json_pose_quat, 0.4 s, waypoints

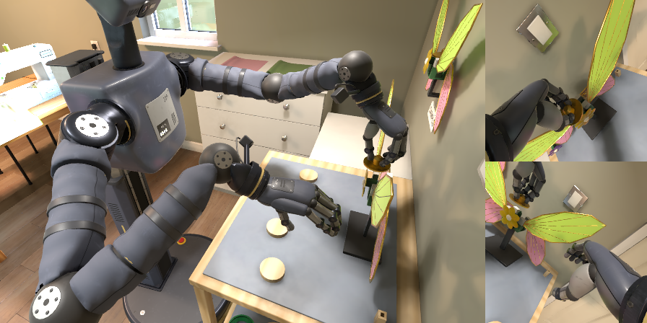R 554 -231 1064, 39 2 -92, 92 6 39, 70, tips 15 4 124, 21 89 125, 4 90 126, -13 90 122, -27 91 109. L 694 -14 1090, 1 0 -100, -89 45 -1, 15, tips 15 -31 124, 21 -61 126, 4 -60 125, -13 -55 122, -28 -57 109. Base. Camera 539 -622 1500, -24 77 -60, 96 27 -4
{"right": {"position": [0.554, -0.231, 1.064], "rotation": [0.137, 0.671, 0.714, 0.143], "gripper": 0.070, "thumb": [0.015, 0.004, 0.124], "index": [0.021, 0.089, 0.125], "middle": [0.004, 0.090, 0.126], "ring": [-0.013, 0.090, 0.122], "little": [-0.027, 0.091, 0.109]}, "left": {"position": [0.694, -0.014, 1.090], "rotation": [0.003, -0.523, 0.852, -0.003], "gripper": 0.015, "thumb": [0.015, -0.031, 0.124], "index": [0.021, -0.061, 0.126], "middle": [0.004, -0.060, 0.125], "ring": [-0.013, -0.055, 0.122], "little": [-0.028, -0.057, 0.109]}, "base": [0.000, 0.000, 0.000]}

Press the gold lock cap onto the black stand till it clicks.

{"right": {"middle": [0.004, 0.090, 0.125], "ring": [-0.013, 0.089, 0.122]}, "left": {"position": [0.720, -0.017, 1.068], "rotation": [0.007, -0.524, 0.852, -0.006], "gripper": 0.000, "thumb": [0.016, -0.043, 0.121], "index": [0.021, -0.053, 0.123], "middle": [0.005, -0.056, 0.124]}}
